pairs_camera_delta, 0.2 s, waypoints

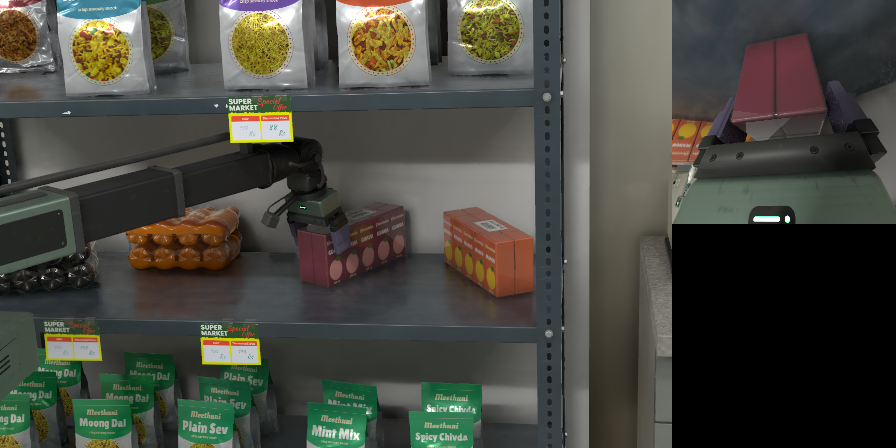R -27 32 2171, 21 88 43, -75 -14 65, 94. Base. Camera 712, -6 -96 -28

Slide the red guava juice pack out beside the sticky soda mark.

position x=+28 y=-10 z=+30 rotation rx=+0.1 ry=+0.0 rz=-0.1
